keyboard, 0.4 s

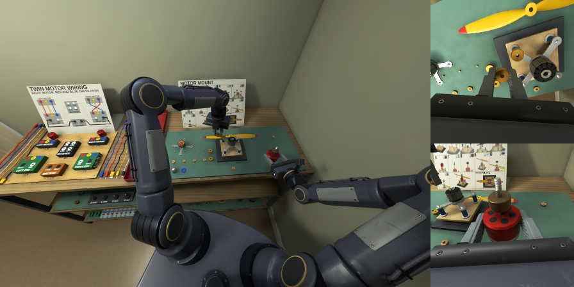R 276 584 388, -26 26 93, 96 0 27, 57. L 14 577 520, 0 100 0, 95 0 -31, 22. Base. Head 20 52. Camera 716, 0 79 62, 100 0 0

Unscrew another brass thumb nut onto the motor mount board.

R> x10 L> a38 f51 w19 e47 x22
